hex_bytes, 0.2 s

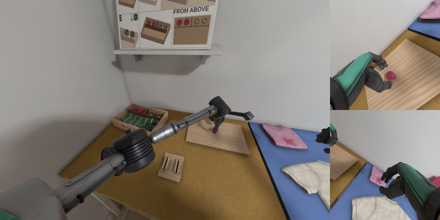R 508 320 221, 7 95 32, 28 -32 90, 16, tips 15 31 124, 23 62 125, 6 62 125, -10 40 66, -22 39 60. L 261 430 433, 2 100 3, -47 4 -88, 44, tips 15 -17 124, 23 -76 126, 6 -76 126, -10 -40 66, -21 -39 59. Base. Head 14 26. Camera 490, -2 58 81, 100 4 0

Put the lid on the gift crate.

800800800800800800D3E8008008008008008008008008008008008008008008008007FD8058008008008B3800800800800800800800800800800800800800800800800800800800800
